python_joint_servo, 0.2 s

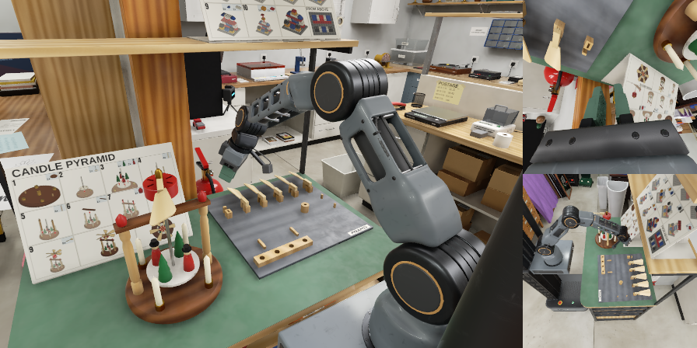R joints -5 38 83 23 44 -56, 637 103 201, 27 29 -92, -72 69 1, 17. Torso joints 586. Base. Camera -103 389 622, 78 -42 -47, -47 -88 2
arm.servo_j([-0.090, 0.665, 1.442, 0.396, 0.766, -0.969])
arm.gripper.move(0.017)
torso.move(0.586)
base.move(0.000, 0.000, 0.000)

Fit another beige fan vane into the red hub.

arm.servo_j([-0.079, 0.745, 1.421, 0.264, 0.616, -0.586])
